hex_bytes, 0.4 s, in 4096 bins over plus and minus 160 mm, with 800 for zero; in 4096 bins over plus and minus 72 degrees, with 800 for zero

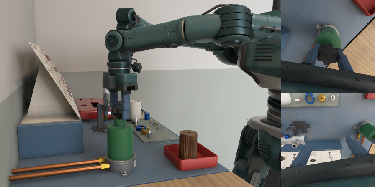R -73 68 1009, -9 99 -5, 48 0 -88, 89. L -61 173 759, 0 100 0, 64 0 -77, 44. Base. Camera 1216, 0 15 99, 100 0 0

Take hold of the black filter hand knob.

8008008008008008003208018028017FE7FF9AF7D1800800800
